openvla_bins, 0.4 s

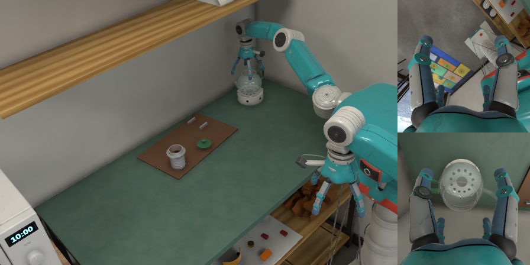R 233 -295 1961, 12 80 59, -99 13 3, 126, tips 0 -72 123, 72 0 123, 0 72 124, -72 0 123. L 340 157 1020, 12 80 59, -56 -44 70, 126, tips 0 73 123, 73 0 123, 0 -73 123, -73 0 123. Base. Camera 1109, -12 -80 -59

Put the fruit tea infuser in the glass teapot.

79 152 84 127 122 124 202 128 138 127 115 128 128 128 115 128 142 128 128 128 128 128 128 128 128 255 128 128 128 128 128 128 128 128 128 128 128 128 128 128 128
